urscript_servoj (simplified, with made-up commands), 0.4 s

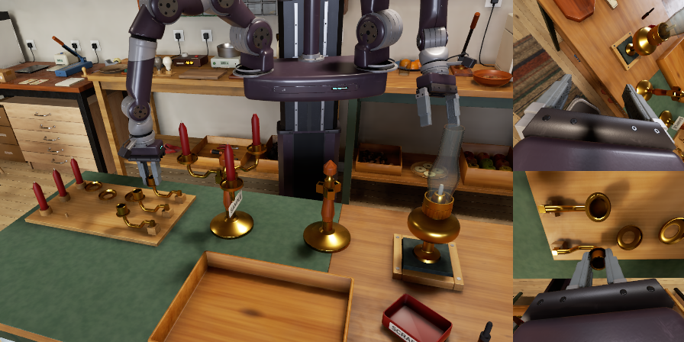R joints 51 42 37 82 1 19 132, 303 -490 76, 0 1 -100, -8 -100 -1, 26. L joints 44 -13 53 133 -47 -29 -146, 300 312 236, 55 5 -83, 43 -87 23, 94. Torso joints 865. Base. Camera 1247 -93 633, -87 -8 -49, -6 100 -5
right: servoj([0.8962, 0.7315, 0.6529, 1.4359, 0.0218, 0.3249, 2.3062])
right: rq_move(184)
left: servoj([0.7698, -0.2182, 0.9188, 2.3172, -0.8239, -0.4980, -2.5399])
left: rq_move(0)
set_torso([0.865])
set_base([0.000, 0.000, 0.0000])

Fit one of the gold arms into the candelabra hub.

right: servoj([0.8935, 0.7150, 0.6542, 1.4477, 0.0098, 0.3212, 2.3191])
right: rq_move(210)
set_base([0.000, 0.000, -0.0001])
